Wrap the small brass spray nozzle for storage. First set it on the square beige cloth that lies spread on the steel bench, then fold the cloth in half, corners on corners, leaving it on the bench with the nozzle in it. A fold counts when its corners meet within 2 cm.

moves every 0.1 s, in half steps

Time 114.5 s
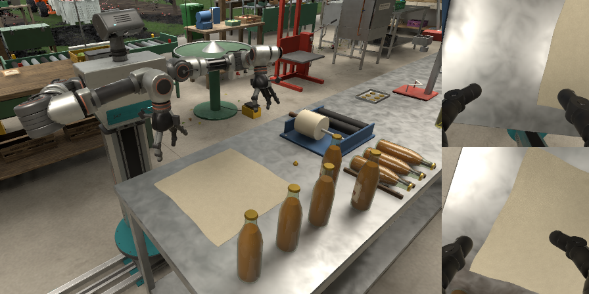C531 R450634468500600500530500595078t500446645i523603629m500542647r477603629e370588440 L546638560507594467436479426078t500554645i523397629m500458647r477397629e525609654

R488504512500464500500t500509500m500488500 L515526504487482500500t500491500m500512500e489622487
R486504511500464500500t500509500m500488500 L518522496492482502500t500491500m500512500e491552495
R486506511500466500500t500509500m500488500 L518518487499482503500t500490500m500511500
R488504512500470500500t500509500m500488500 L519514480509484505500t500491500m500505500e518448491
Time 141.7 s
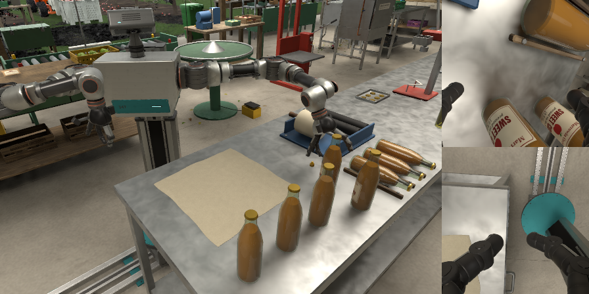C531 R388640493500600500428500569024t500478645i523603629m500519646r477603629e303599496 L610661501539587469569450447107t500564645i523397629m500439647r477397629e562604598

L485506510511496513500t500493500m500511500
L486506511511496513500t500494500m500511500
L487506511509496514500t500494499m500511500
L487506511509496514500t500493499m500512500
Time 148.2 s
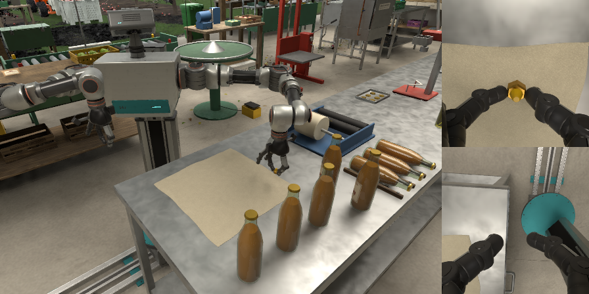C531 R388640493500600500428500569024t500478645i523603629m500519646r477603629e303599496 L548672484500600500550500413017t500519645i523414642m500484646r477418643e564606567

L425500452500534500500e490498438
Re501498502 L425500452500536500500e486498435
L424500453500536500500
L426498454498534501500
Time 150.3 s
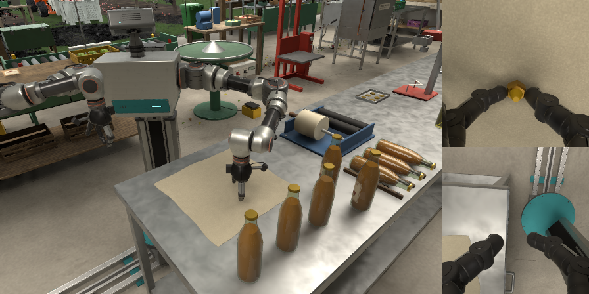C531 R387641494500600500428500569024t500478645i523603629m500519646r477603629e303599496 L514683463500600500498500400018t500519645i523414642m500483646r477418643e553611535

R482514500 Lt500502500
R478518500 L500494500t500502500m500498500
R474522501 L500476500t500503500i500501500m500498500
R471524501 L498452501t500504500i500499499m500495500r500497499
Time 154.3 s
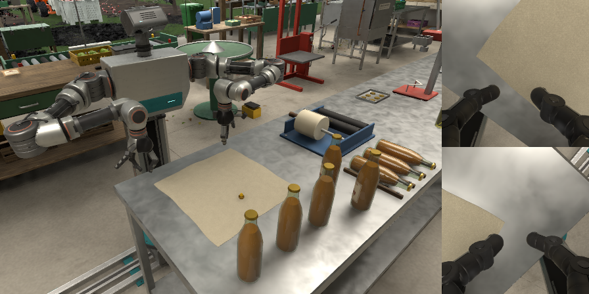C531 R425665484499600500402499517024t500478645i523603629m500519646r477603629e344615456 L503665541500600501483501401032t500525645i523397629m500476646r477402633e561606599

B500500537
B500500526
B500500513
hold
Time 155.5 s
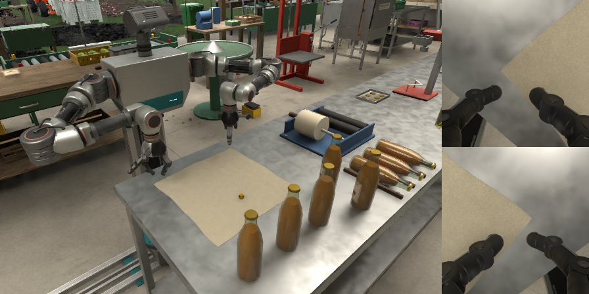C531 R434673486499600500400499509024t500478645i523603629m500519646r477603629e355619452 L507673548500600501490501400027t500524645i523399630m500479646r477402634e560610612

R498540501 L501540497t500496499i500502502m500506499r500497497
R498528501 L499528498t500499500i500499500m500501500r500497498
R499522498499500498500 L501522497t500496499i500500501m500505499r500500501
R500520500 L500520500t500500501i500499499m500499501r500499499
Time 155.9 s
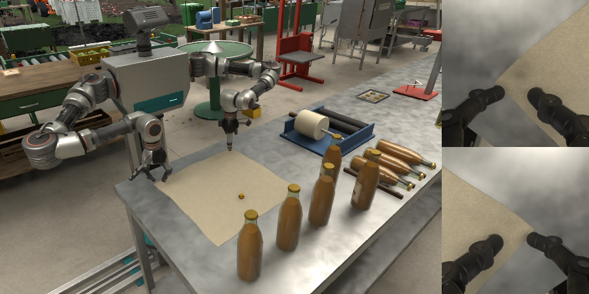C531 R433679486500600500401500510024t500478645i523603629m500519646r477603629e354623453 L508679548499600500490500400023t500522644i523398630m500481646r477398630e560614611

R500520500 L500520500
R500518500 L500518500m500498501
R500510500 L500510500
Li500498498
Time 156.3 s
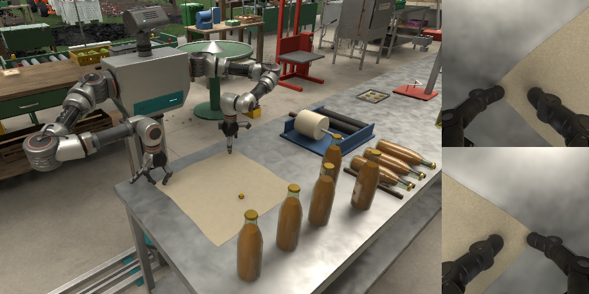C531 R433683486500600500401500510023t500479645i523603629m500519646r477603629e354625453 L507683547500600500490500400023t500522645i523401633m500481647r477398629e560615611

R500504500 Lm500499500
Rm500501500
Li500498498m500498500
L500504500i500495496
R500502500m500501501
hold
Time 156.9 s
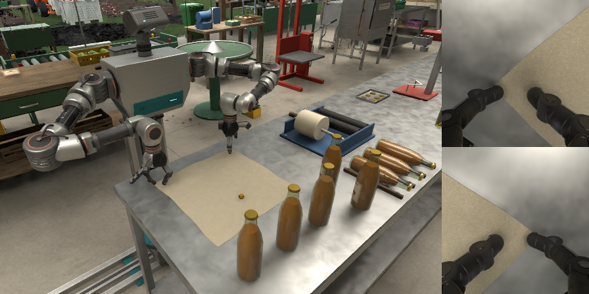C531 R433683486500600500401500510023t500479645i523603629m500520646r477603629e354625453 L507683547500600500490500400024t500521645i523400632m500480646r477398629e560615611

Rt500499501
Li500498498m500499501
hold
Rm500502501
Lt500501500i500497498
Rt500503500m500498500 Lt500497500i500498498m500502501
R502504499t500505500m500495500 L501504497t500495500m500505500
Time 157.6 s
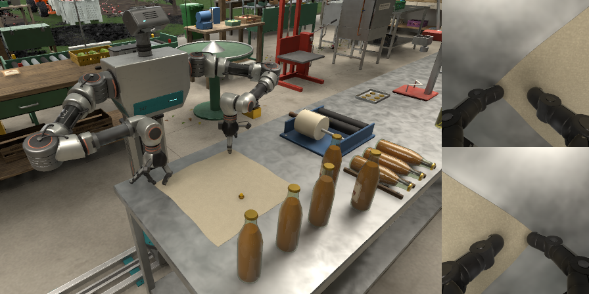C531 R433683486500600500401500510023t500479645i523603629m500520647r477603629e354625453 L507683547500600500490500400023t500521645i523398630m500481647r477398629e560615611

R504504500t500505500m500495500 L500504496
R506502499t500505500m500495500 L501504493t500495500m500505500
R508504498t500505500m500495500 L501504493t500495500m500505500
R508504498t500505500m500495500 L499504494t500495500
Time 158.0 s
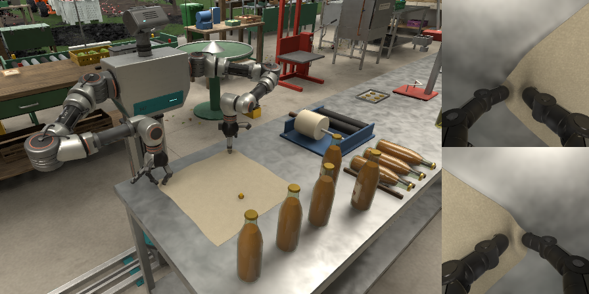C531 R435683486500600500401500510011t500485645i523603629m500514646r477603629e355625453 L507683546500600500490500400011t500516645i523398629m500487646r477398629e560615610

R506502499t500504500m500495500 L499504494t500496500m500504500
R506502499t500504500m500495500 L501504493t500496500m500504500
R506504499t500504500m500495500 L501504493t500496500m500504500
Rt500504500m500496500 L500504496t500496500m500504500
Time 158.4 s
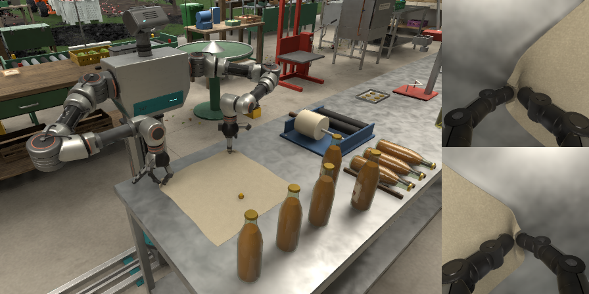C531 R436683486500600500401500510001t500490644i523603629m500508646r477603629e357625453 L507683545500600500490500400002t500511644i523398629m500491646r477398629e559616609

R502504499t500504500m500495500 Lt500496501m500504501
Rt500504500 Lm500504500
Rt500501500m500497499 Lt500499500m500501500
Rt500505498i500499501m500492496r500499501 Lt500495498i500501501m500507497r500501501
Rt500508496i500496504m500486494r500496504 Lt500492496i500506505m500513494r500505504
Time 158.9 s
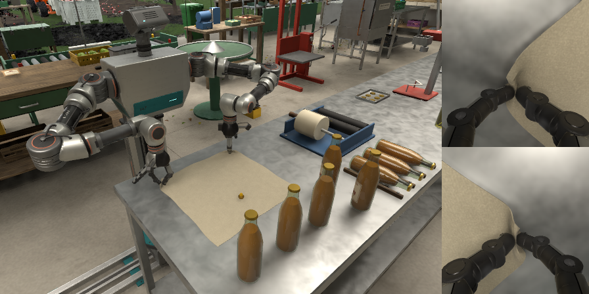C531 R436683486500600500401500510000t500491645i523603629m500508647r477603629e357625453 L507683545500600500490500400000t500509645i523398629m500492647r477398629e559616609

Rt500510496i500492507m500484493r500492507 Lt500490496m500516493r500506505
Li500506505r500506505
Ri500493505r500493505 Li500506505r500506505
R500502500i500493505r500493505 L502504499i500506505r500507505
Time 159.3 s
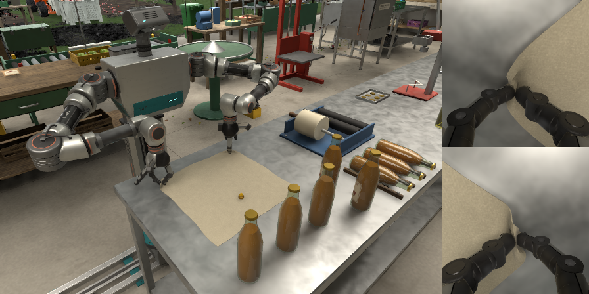C531 R436683486500600500400500510000t500491645i523595636m500508647r477595636e357625453 L507683545500600500490500400000t500509645i523404635m500492647r477404635e559616609

R500490500 L502490499i500507505r500507505
R502474499i500493504r500493504 L500476500r500507504
R502466499 L500468500r500507504
R498468501i500495503r500495503 L500468500i500504502r500507504
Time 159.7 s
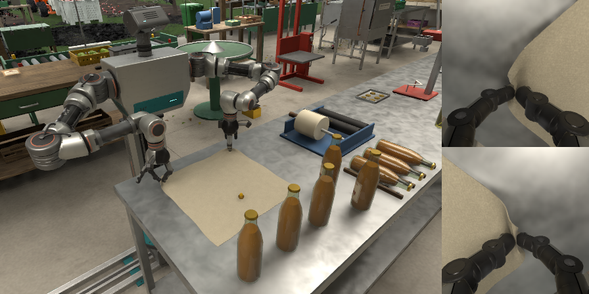C531 R437678486500600500401500510000t500491645i523587641m500508647r477587641e357623452 L507679544500600500490500400000t500509645i523411640m500492647r477413640e560614609

R498482501i500494503r500494503 L500482500i500504502r500507504
Li500505503r500507504
L500500500i500505503
Ri500496502r500496502
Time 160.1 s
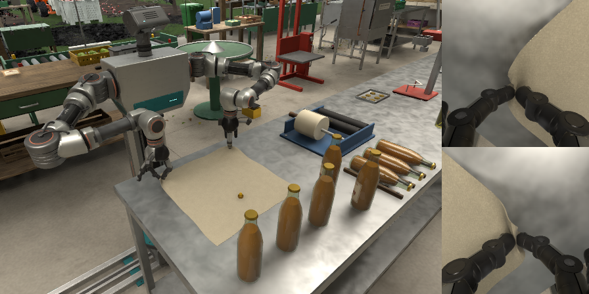C531 R436676486500600500401500510000t500491645i523581644m500508647r477581644e357622452 L507676545499600500490500400000t500509645i523416643m500492647r477420645e560613609

R500500500 Li500502501
R500496500500502500500i500497501r500497501 L500496500499498498500
R500476500500510500500 L500478500500490500500
R500456500502518499500 L500456500498482501500i500501500
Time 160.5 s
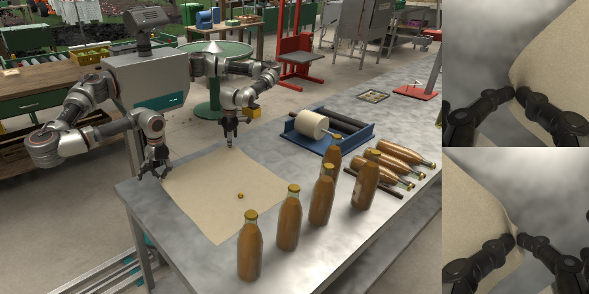C531 R436674486500600500401500513000t500491645i523578645m500508647r477578645e357620452 L507674545500600500494500400000t500509645i523418644m500492647r477421645e560612609

R500442500502524499500 L500440500498476501500
R499434498502528499500 L500432500501472502500i500502500
R500432500502530499500 L500430500499470503500i500503501
R500434500502528499500 L500434500498470501500
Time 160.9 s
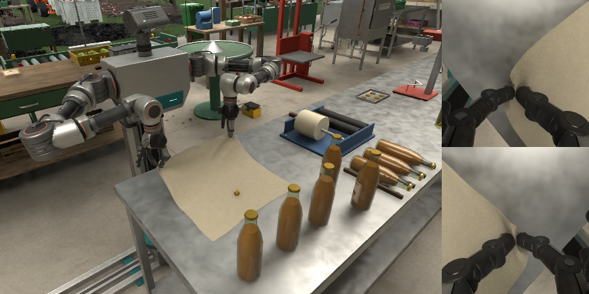C531 R436660486502600501406501534000t500491645i523578645m500508647r477578645e357613451 L507660545499600498515499401000t500509645i523421644m500492647r477421645e560606610

R500442500502524499500 L500442500500474500500e499468498
R500452500502520499500 L500452500501480502500e501472502
R500474500502512499500 L500474500501490502500
hold
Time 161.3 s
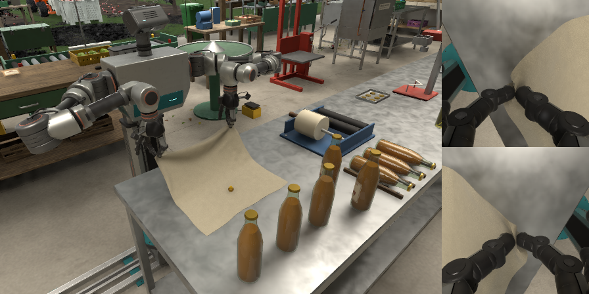C531 R436649486503600502412502547000t500491645i523578645m500508647r477578645e357607450 L507649545498600498529499404000t500509645i523422645m500492647r477421645e560600610

hold
hold
R500500500
hold
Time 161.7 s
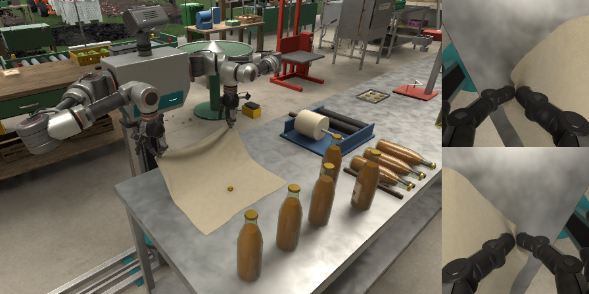C531 R436650486503600502412502548000t500491645i523578645m500508647r477578645e357607450 L507650545498600498529499404000t500509645i523422645m500492647r477421645e560600610

hold
L500500500
hold
R508496489500504500500 L508496489500494500500
R522490472499514498500 L522490472498486501500
R537486453501522497500 L537486453498476501500
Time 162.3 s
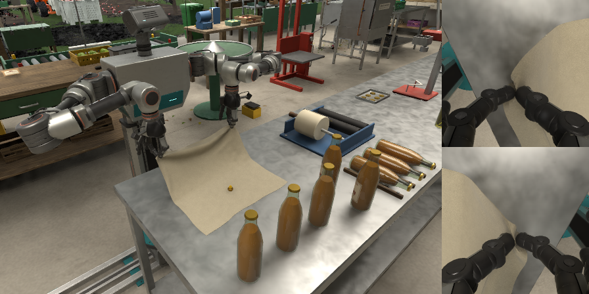C531 R439648483503600502414502552000t500491645i523578645m500508647r477578645e358607450 L509648542498600498534499406000t500509645i523422645m500492647r477421645e560600609

R550482438502530499500 L551482440498470501500
R555482431502534499500 L556482433498466501500
R556488428501534497500e532490498 L556488433498466501500
R554496432500534496500 L554496436498466501500e492494470
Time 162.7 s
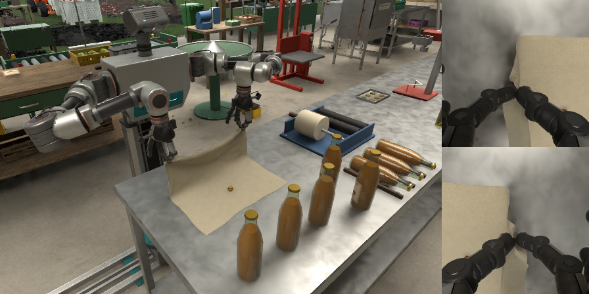C531 R450645468505600503429501571000t500491645i523578645m500508647r477578645e365605450 L521645527497600497556499417000t500509645i523422645m500492647r477421645e559599603

R551504435500534496500 L548504439497464499500e492496470
R547514442501536497500 L544514445496464500500e493500477
R543522446499536498500 L541522451496464502500
R541528451498534496500 L539526452498466501500
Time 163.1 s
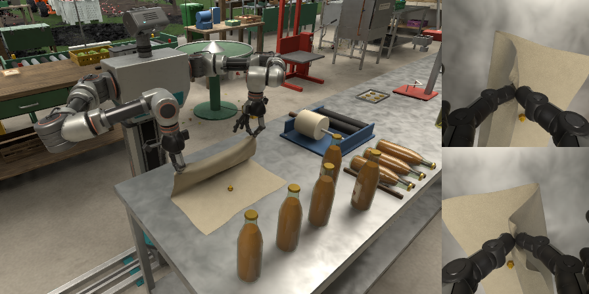C531 R460647456507600503448501586000t500491645i523578645m500508647r477578645e373607450 L530647516497600495575499433000t500509645i523422645m500492647r477421645e557599597

R539534452500534496500 L539534452497466499500
R535538454500536496500 L536538456497464499500
R534542457501536497500 L535540458498464501500
R534544457501532497500 L534544459496468502500
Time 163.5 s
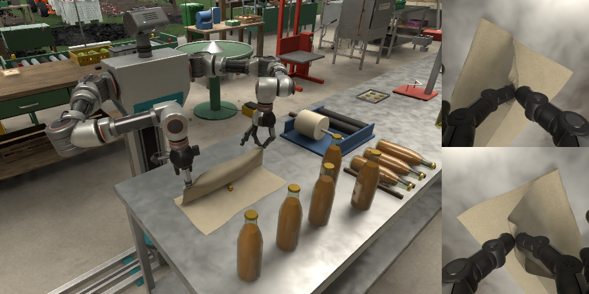C531 R468654445509600501473501596000t500491645i523578645m500508647r477578645e379611451 L539654506498600494590499456000t500509645i523422645m500492647r477421645e555603590

R534548457498528496500 L532548460496472500500
R534552459498524496500e530518508 L532550460497476499500
R533556462499522498500e529518510 L530556461498478501500
R529560464499520498500 L529560464498480501500
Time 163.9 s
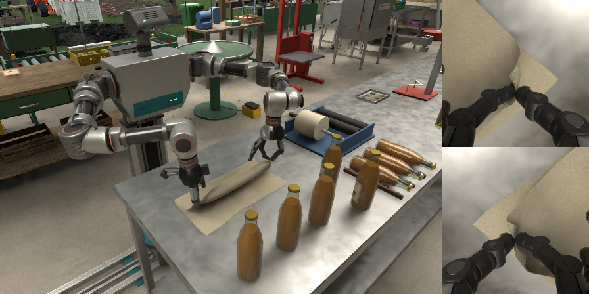C531 R476665436511599500494501600000t500491645i523578645m500508647r477578645e387615453 L546665497498600492597500476000t500509645i523422645m500492647r477421645e552607583

R528560466501520497500 L528562466497480499500
R524550471499516498500 L524550473497484499500
R516538479499512498500 L515536481499488498500
R513528485 L511528486499492498500
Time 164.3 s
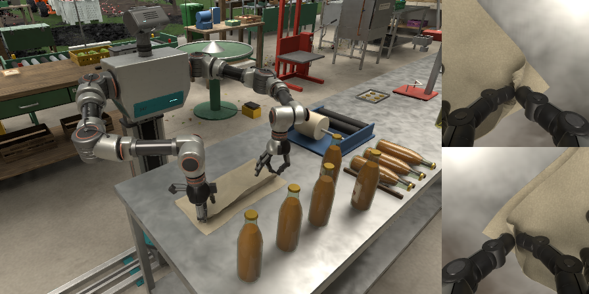C531 R482678428511599499508500600000t500491645i523578645m500508647r477578645e394620455 L552678489499600491600500490000t500509645i523422645m500492647r477421645e548613577

R510524488 L510524488
R507516492 L506516490
L503508496
R500502500
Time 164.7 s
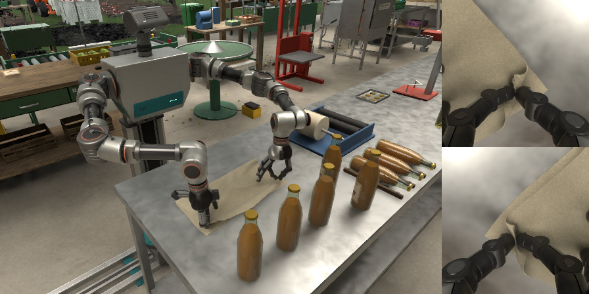C531 R484681426512599499509500600000t500491645i523578645m500508647r477578645e396622457 L554681487500600491600499492000t500509645i523422645m500492647r477421645e547615575

R500500500
hold
hold
R500500500
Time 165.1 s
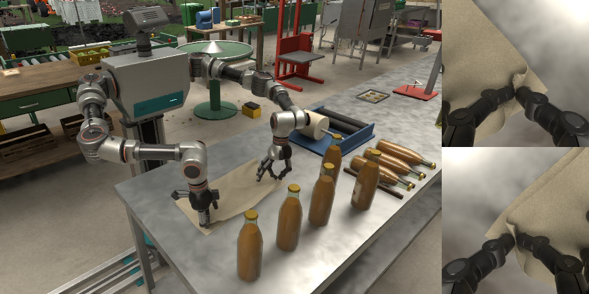C531 R484681426512599499509500600000t500491645i523578645m500508647r477578645e396622457 L554681488500600491600499492000t500509645i523422645m500492647r477421645e547615575

Rt500507496i500503499m500488494r500503499 Lt500493496i500497499m500512494r500497498
Rt500497499i500512494m500500498r500512494 L500500500t500503499i500488494m500500498r500488493
Rt500487499i500521487m500512499r500521487 Lt500513499i500481488m500488499r500486492
Rt500484500m500516500 Lt500516500i500482488m500484500r500482488
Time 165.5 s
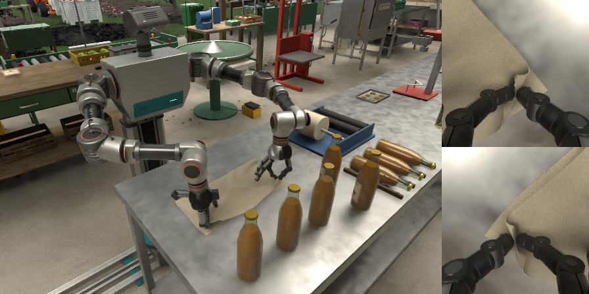C531 R484681427512599499509500600004t500488645i523588640m500509646r477588640e396622457 L554681488500600491600499492003t500512645i523412640m500491646r477413640e547615575

Rt500485500i500513491m500516500r500513491 Lt500515500i500487491m500484500r500487491
Rt500491500i500508494m500509500r500508494 Lt500509500i500492494m500491500r500489492
Rt500496500 Lt500504500i500495496m500497500
Li500498498
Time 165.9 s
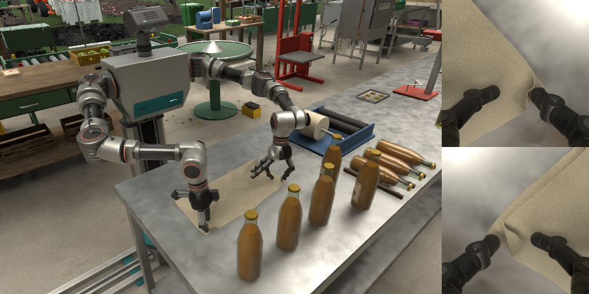C531 R484681426512599499509500600032t500475645i523602630m500524646r477602630e396622456 L554681488500600491600499492031t500525645i523399630m500476646r477399630e547615575

hold
Lr500498498
R500502500
hold
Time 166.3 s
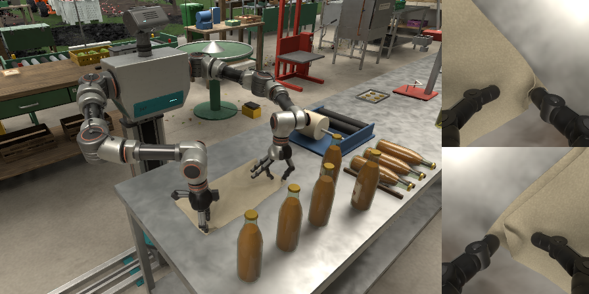C531 R484682426512599499509500600032t500474645i523602629m500524646r477602629e396622457 L554681488500600491600499492032t500525645i523397629m500476646r477399631e547615575

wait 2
L500502500
hold
R499502494496502500500 L506502499499500498500
R499504485491502500500 L517504498499502494500
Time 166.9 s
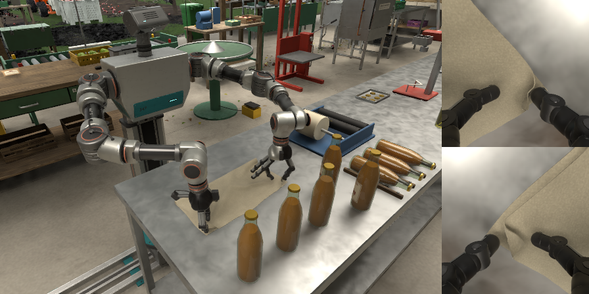C531 R484682426512599497509501600032t500474645i523602629m500524646r477602629e396622456 L554682487501600490600499492032t500525645i523397629m500476646r477399631e547615575

R499502476491502500500 L525504497498502492500
R499500471 L528502493
R499500471 L530500492
R500500473 L530500492
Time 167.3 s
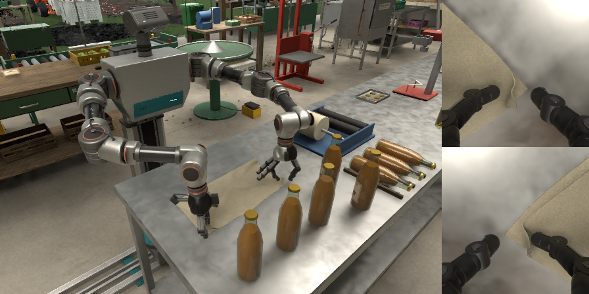C531 R483682420512599494510505599032t500474645i523602629m500524646r477602629e397622457 L560682486504599490599495491032t500525645i523397629m500476646r477399631e546615574

R500500473 L530500492
R499498471 L528498493
R500502478 L522502494
R502506486 L516506497
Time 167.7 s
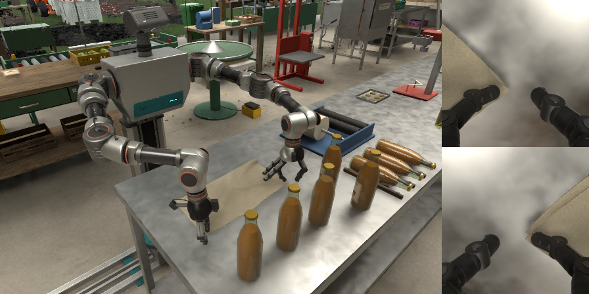C531 R483682414512599494510505599032t500474645i523602629m500524646r477602629e401621458 L566682485504599490599495491032t500525645i523397629m500476646r477399631e543615571

R501506493 L508506498
hold
hold
Rm500499501
hold
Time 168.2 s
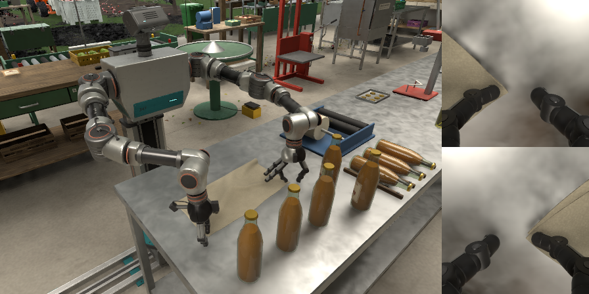C531 R484683413512599494510505599033t500474645i523602629m500524647r477602629e401621458 L567683485504599490599495491032t500525645i523397629m500476646r477399631e543616570

hold
R500504500 L502504499
Rm500499500 Lm500500501
R499504498
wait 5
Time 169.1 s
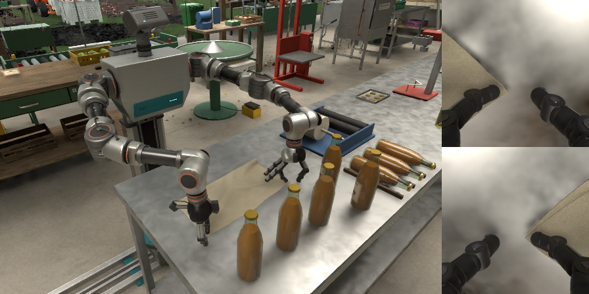C531 R484683414512599494510505599032t500474645i523602629m500524647r477602629e401621458 L567683485504599489599495491032t500525645i523397629m500476647r477399631e543616570

R499494498 L500494500
R499476498 L500476500
R502464499 L502462499
R501460502 L500460500
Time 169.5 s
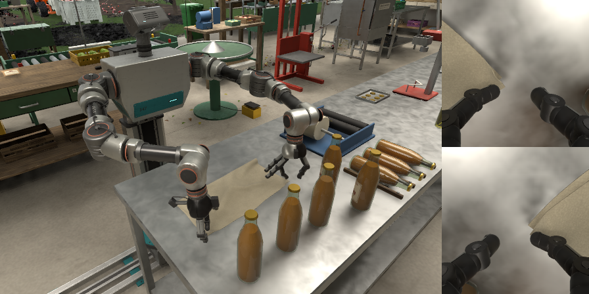C531 R484677413512599493510505599032t500474645i523602629m500523647r477602629e401619458 L568677484504599489599495491032t500525645i523397629m500476647r477399631e544613571

R498472501 L498472501m500500499
R500488500m500501500 L500488500
Re500494500
hold
